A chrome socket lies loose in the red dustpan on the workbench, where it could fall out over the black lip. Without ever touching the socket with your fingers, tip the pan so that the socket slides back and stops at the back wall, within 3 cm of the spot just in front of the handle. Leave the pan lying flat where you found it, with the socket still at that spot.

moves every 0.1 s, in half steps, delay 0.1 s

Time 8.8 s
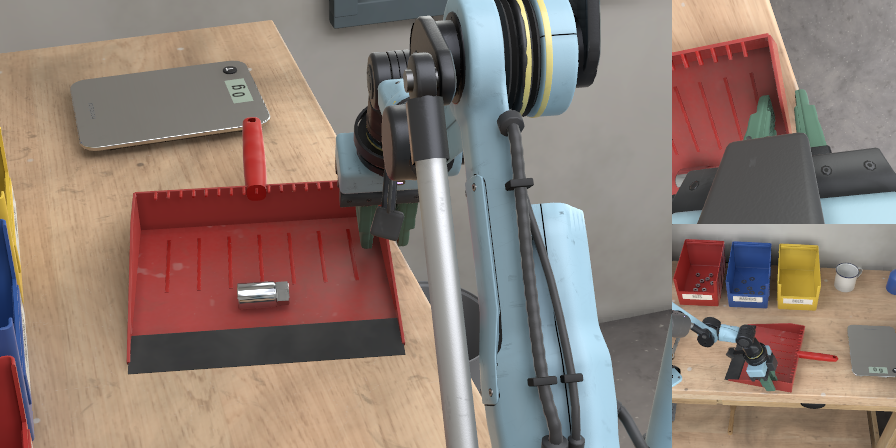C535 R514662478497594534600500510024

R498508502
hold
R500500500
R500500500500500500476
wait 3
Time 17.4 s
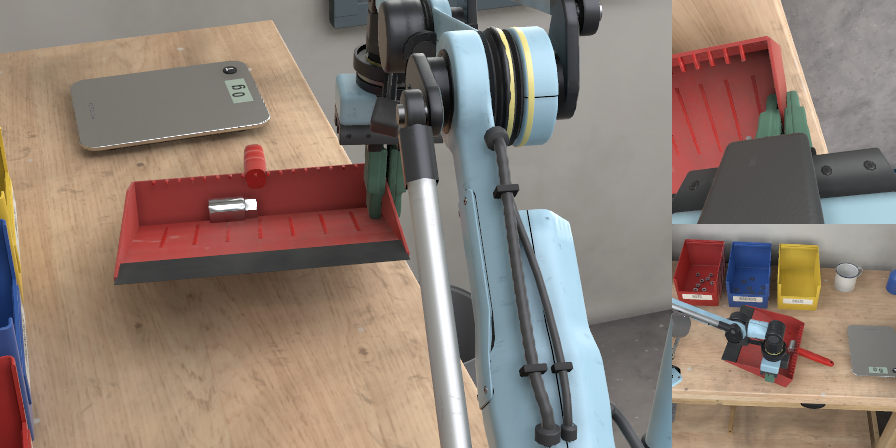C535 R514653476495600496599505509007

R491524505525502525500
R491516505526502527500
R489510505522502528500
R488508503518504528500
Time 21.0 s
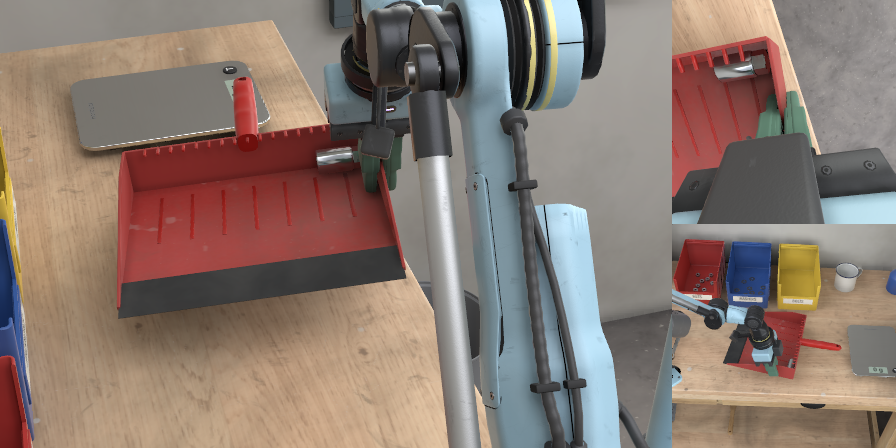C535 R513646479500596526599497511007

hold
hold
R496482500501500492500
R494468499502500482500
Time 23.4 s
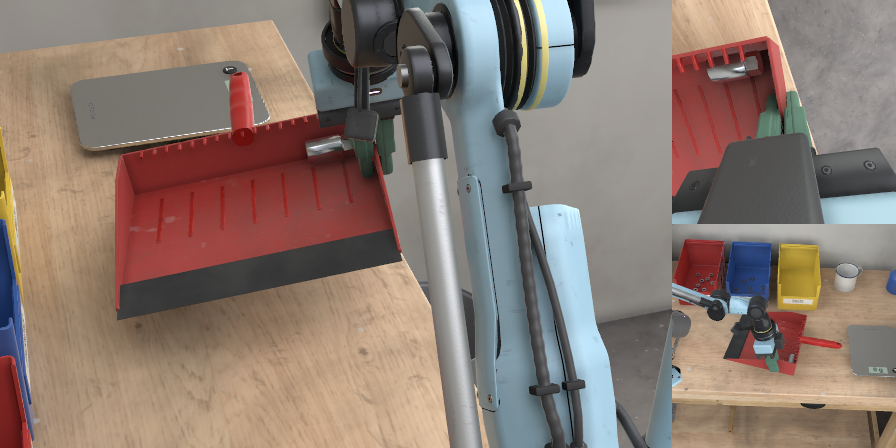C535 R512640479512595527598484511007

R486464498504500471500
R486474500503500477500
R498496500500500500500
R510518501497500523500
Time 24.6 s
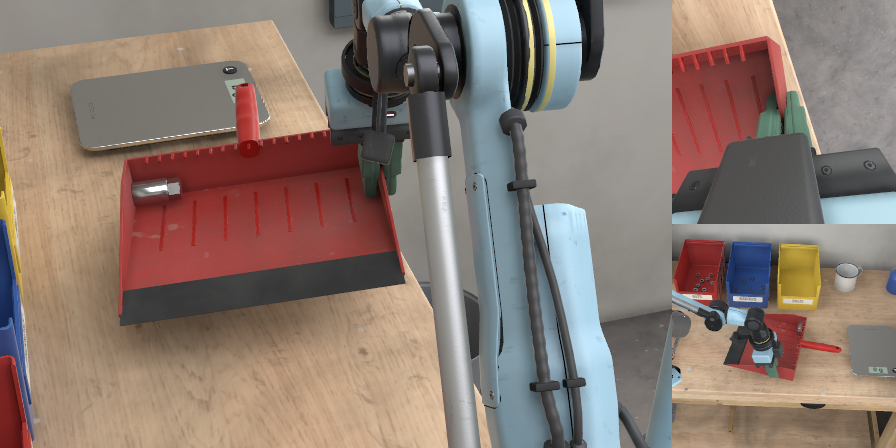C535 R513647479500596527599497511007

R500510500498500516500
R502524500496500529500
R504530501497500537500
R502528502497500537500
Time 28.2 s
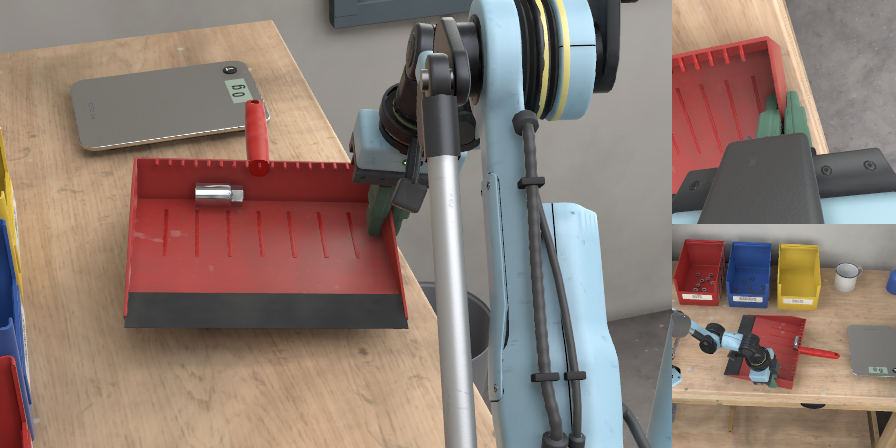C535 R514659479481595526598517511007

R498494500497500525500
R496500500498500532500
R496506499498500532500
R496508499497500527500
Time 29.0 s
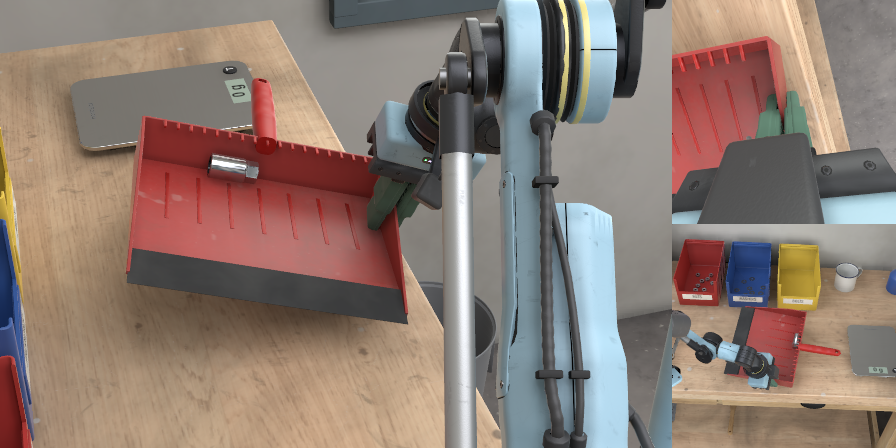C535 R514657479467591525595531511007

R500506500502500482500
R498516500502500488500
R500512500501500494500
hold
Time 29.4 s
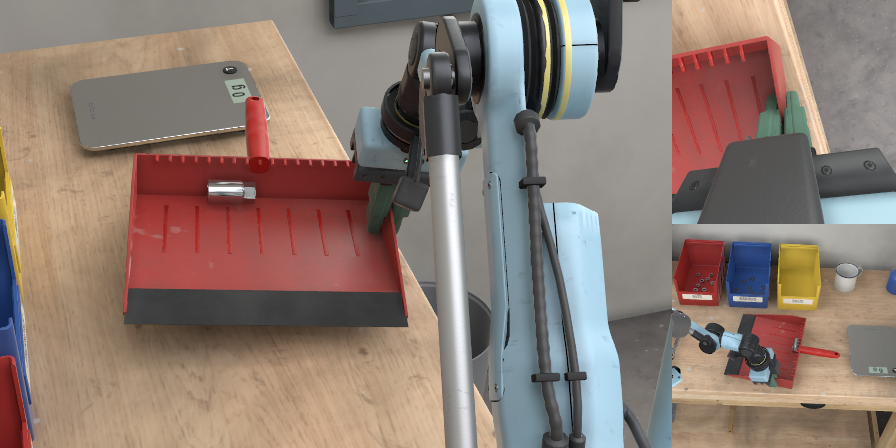C535 R514659479481594527598516511007

hold
R500494500499500510500
R500492500498500518500
R498494500498500529500
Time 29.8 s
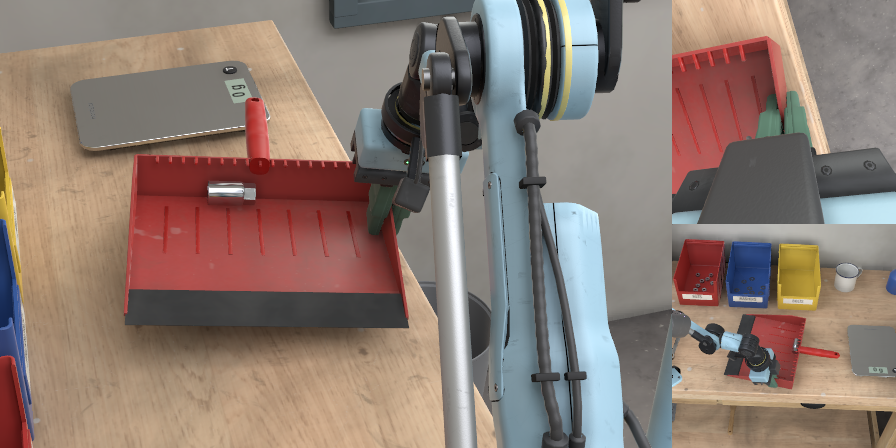C535 R514658479478594526597519511007

R496500500496500533500
R496506499496500533500
R496508499497500527500
R498494500500500504500
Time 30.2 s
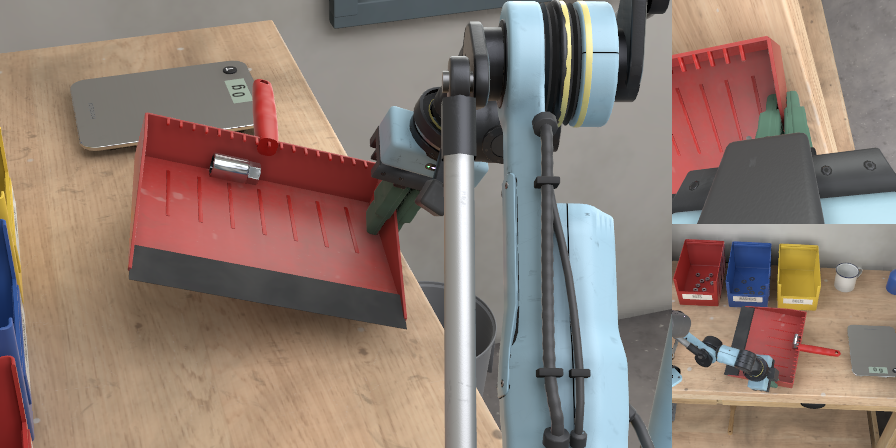C535 R513659479459588524591539511007

R502480500502500482500
R502480500502500471500
R504488500503500473500
R502502500501500480500
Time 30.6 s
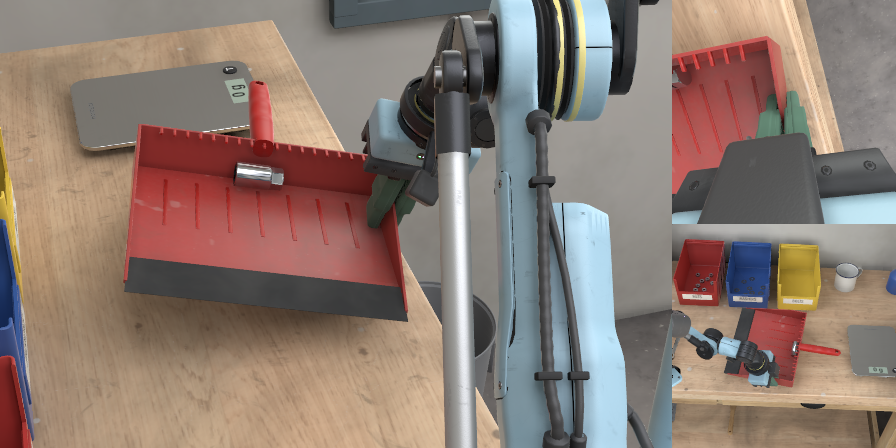C535 R514657479472593526596526511007

R500514500502500488500
R498512500501500496500
R498504500500500500500
hold
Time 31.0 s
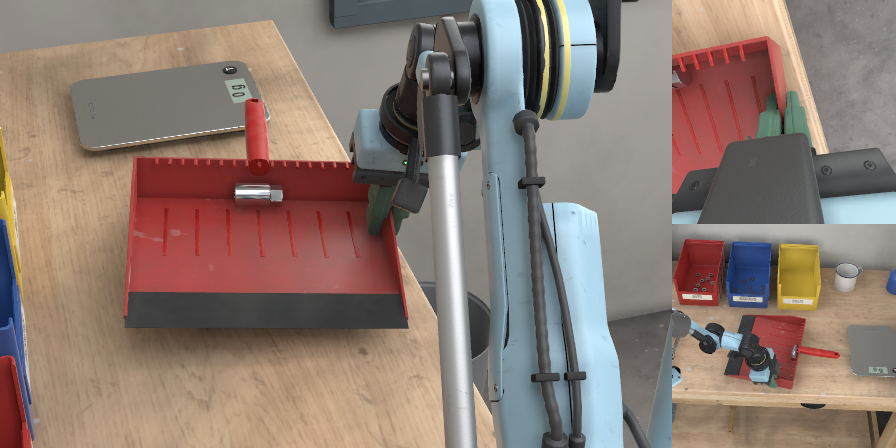C535 R514659479481595527598516511007

hold
R500502500502500500500
R502508500503502494500
R500512498505502491500
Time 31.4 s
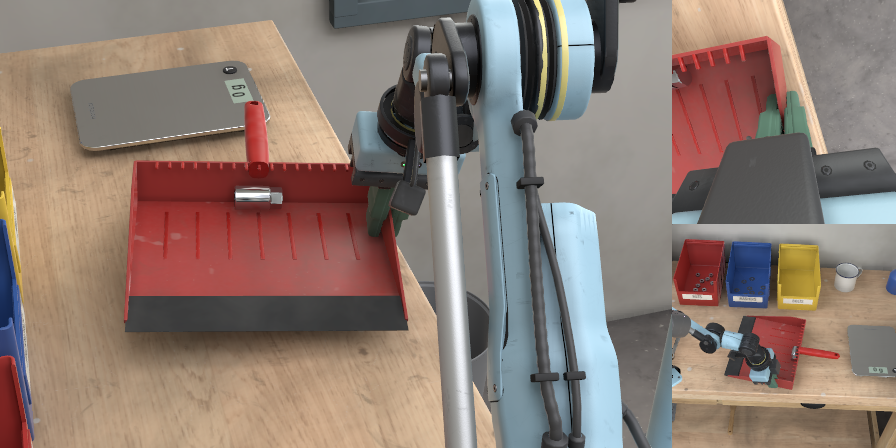C535 R514659479483595528598514511007

R500512498507502491500
R500510500505502491500
R500508500503500494500
R500506498503500496500
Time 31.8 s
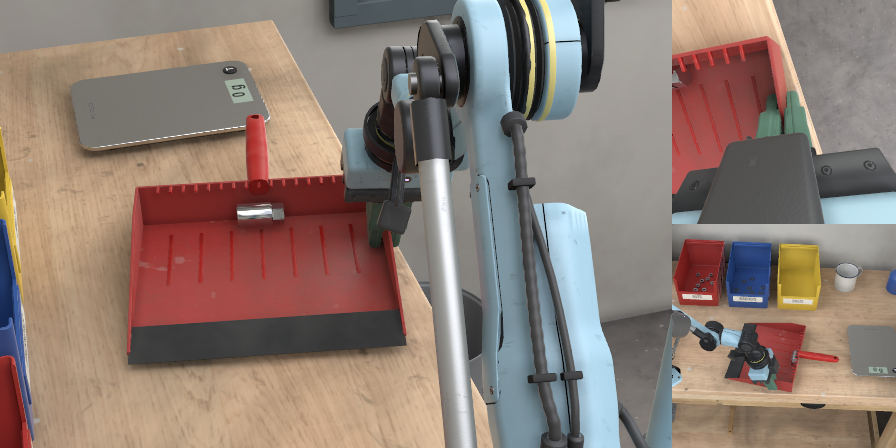C535 R514662479492595531599505510007

R500504498504500498500
R500504500501500496500
R500504500501500496500
hold
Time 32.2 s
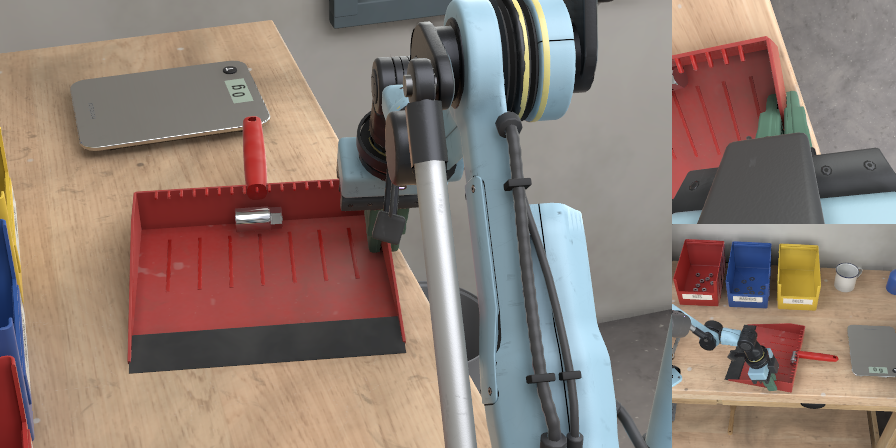C535 R514663479495594534600501510007

hold
R500502500502500498519
hold
hold
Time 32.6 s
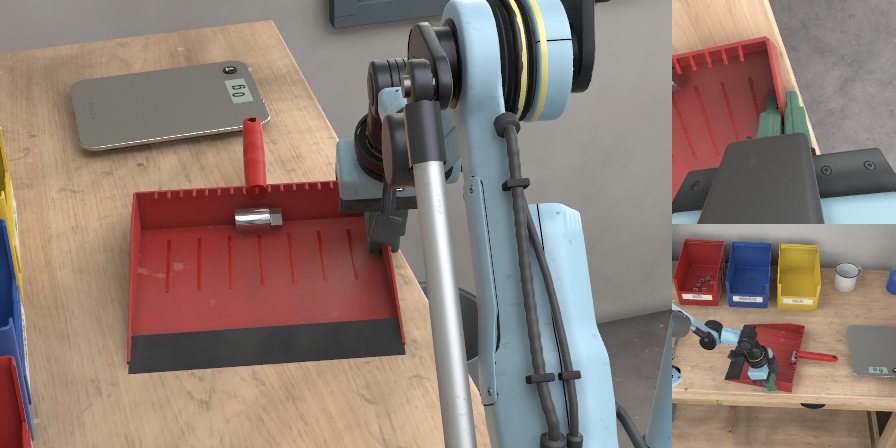C535 R514664479497594534600500509007

hold
hold
hold
R500498500500500500504
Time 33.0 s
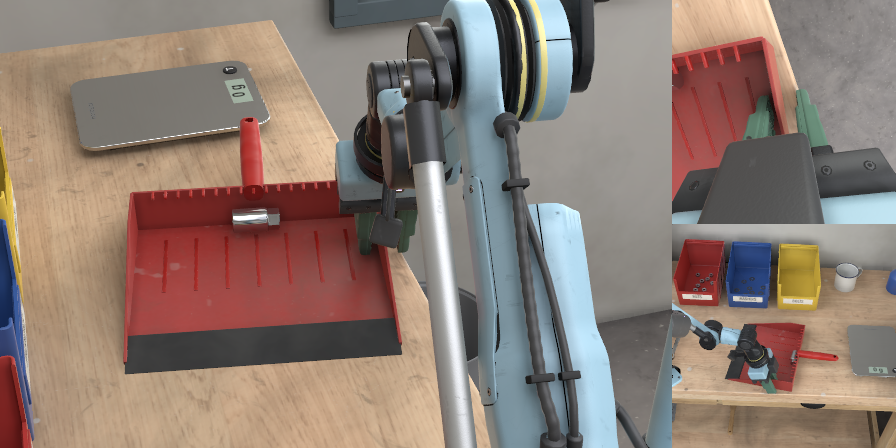C535 R514664479497594534600500510026

R500488496
R501472490500500500520
R502448482
R503426473500500500540
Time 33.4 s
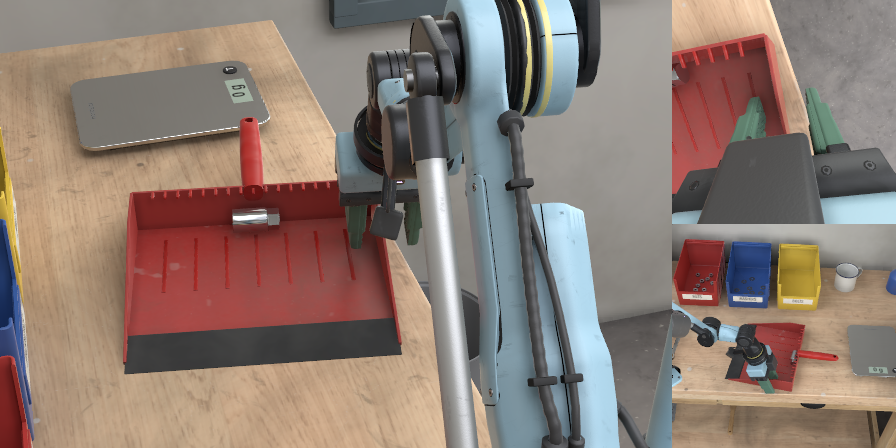C535 R514660478497594534600500510050

R504410467500500500540
R504408465500500500530
R502420471
R501438478
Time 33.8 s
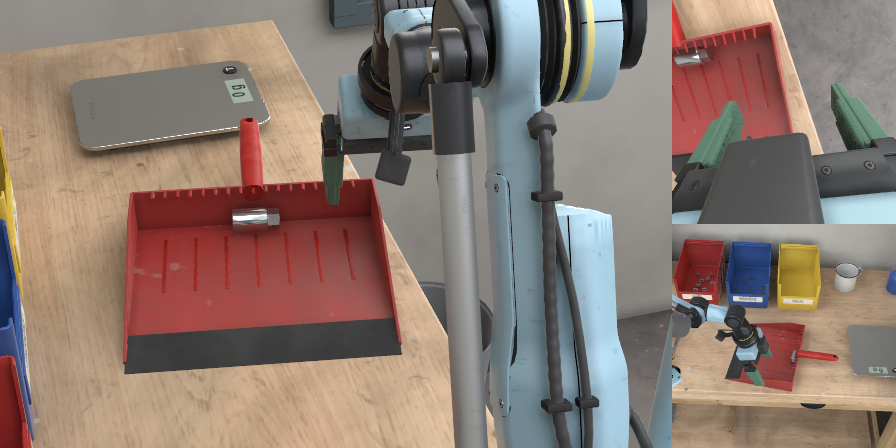C535 R515641471497594534600500510094

R502458486
R501476490
R501490496
R500496500
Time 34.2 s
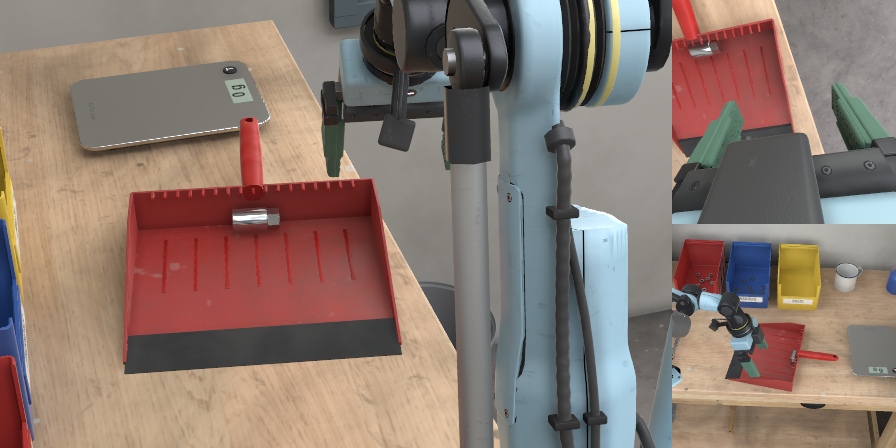C535 R515633468497594534600500510094

hold
hold
hold
hold
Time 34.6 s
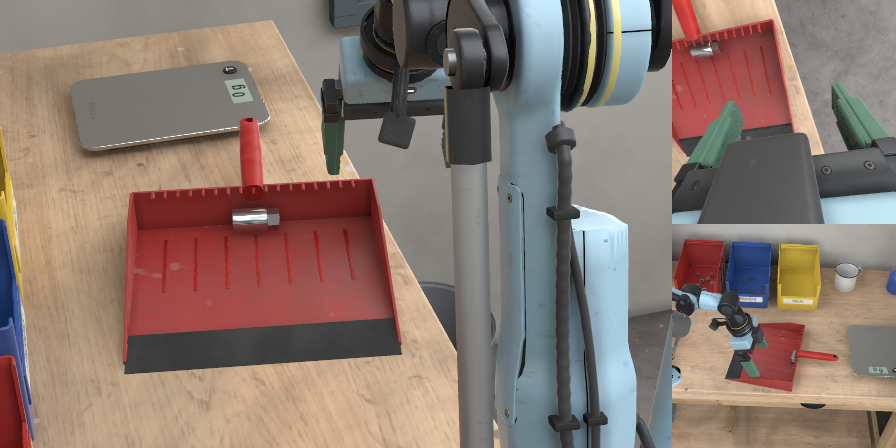C535 R515633468497594534600500510094

hold
hold
hold
hold
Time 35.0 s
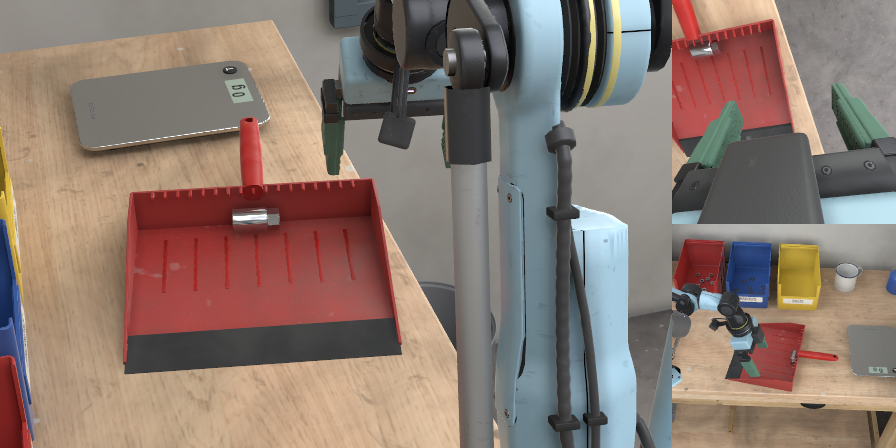C535 R515633468497594534600500510094

done
